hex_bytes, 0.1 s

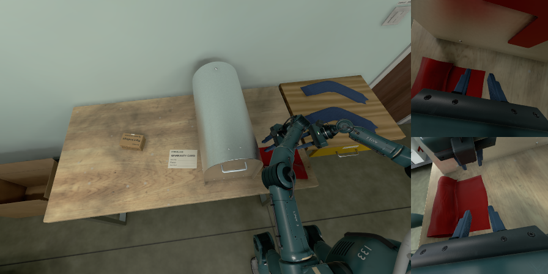R 454 862 441, -74 67 -7, -10 0 100, 38. L 293 859 427, -45 89 -5, -11 0 99, 38. Base. Camera 1728, -1 87 49, 100 1 0

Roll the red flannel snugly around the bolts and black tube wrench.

7F684A806800800800A787FB842808800800800A7B800800800
